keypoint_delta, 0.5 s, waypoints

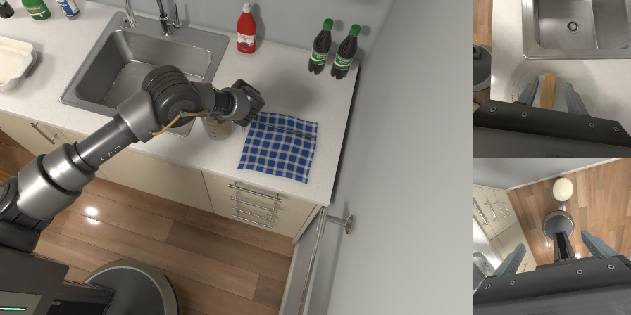R -228 611 -125, 0 100 0, -31 0 -95, 110. L -94 946 613, -46 84 29, 54 0 84, 50. Camera 1960, -2 90 43, 100 2 0

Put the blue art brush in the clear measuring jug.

R500500500 L499430505511511490516511487
